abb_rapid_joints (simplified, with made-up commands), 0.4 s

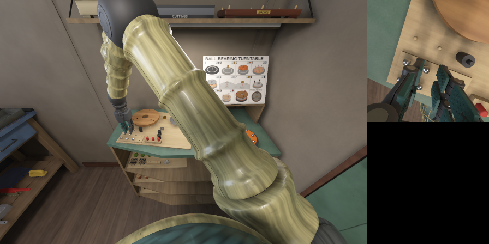R joints 132 -13 9 86 3 -45 43, 823 -5 66, 0 0 -100, -49 -87 -1, 24. Torso joints 634. Camera 126 -40 614, 69 -36 -63, -46 -89 0
MoveAbsJ [131.9,-13.1,9.4,85.8,2.5,-44.6,43.5], v10, fine, tool0;
g_MoveTo 24.0;
Set_torso [634.3];

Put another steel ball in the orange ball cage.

MoveAbsJ [131.5,-13.1,9.3,85.8,2.5,-44.3,43.5], v10, fine, tool0;
